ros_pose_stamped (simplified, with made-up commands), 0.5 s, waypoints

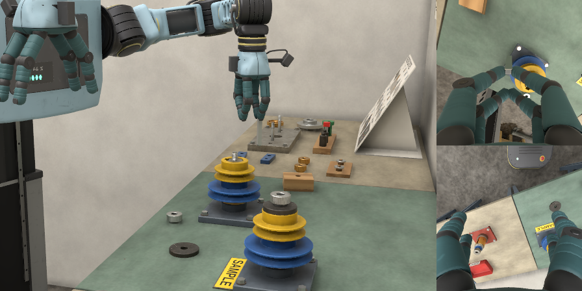R 355 -206 1172, 0 0 -100, 0 100 0, 112, tips 19 -66 131, 19 66 131, -19 66 131, -19 -66 131. L 376 314 1063, 1 1 -100, 76 -65 0, 4, tips 19 9 130, 19 -12 130, -19 -6 130, -19 5 130. Base. Camera 1060 -793 1302, -55 80 -23, 82 57 1
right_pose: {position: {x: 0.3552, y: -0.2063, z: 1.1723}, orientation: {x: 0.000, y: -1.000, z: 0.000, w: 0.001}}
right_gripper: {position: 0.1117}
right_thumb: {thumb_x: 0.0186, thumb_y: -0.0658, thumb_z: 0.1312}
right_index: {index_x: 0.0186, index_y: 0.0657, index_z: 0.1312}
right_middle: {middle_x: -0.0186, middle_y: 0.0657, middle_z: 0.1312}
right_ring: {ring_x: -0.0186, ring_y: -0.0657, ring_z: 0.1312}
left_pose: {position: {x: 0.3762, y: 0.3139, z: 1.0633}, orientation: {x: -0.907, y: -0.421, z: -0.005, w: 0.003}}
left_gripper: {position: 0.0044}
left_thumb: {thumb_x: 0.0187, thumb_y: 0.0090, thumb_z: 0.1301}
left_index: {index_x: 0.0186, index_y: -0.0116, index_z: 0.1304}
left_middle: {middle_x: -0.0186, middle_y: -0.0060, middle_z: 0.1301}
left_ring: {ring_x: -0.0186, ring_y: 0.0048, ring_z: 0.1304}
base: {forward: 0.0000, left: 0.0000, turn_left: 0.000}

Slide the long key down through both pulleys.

right_pose: {position: {x: 0.3552, y: -0.2071, z: 1.1724}, orientation: {x: 0.000, y: -1.000, z: -0.001, w: 0.001}}
left_pose: {position: {x: 0.3523, y: 0.2256, z: 1.0704}, orientation: {x: -0.984, y: -0.176, z: -0.002, w: 0.002}}
left_gripper: {position: 0.0000}
left_thumb: {thumb_x: 0.0187, thumb_y: -0.0024, thumb_z: 0.1251}
left_index: {index_x: 0.0186, index_y: 0.0063, index_z: 0.1218}
left_middle: {middle_x: -0.0186, middle_y: 0.0105, middle_z: 0.1211}
left_ring: {ring_x: -0.0186, ring_y: -0.0121, ring_z: 0.1211}
